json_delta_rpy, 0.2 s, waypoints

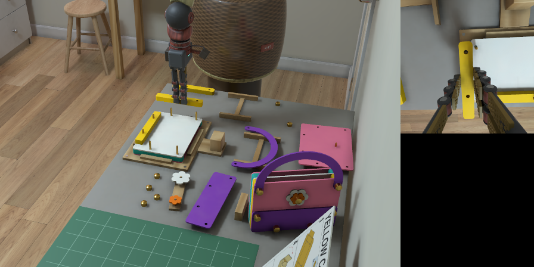R 322 -460 105, 0 1 -100, 65 -76 -1, 23. Base. Camera 1582 -1210 973, -69 45 -57, 55 84 0

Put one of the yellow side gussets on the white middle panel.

{"arm": {"position": {"x": 12.6, "y": -9.9, "z": -2.7}, "rotation": {"roll": -0.4, "pitch": 0.0, "yaw": 0.0}, "grip": 0.16}, "base": {"forward": 0.2, "left": 0.0, "turn_left": 0.0}}
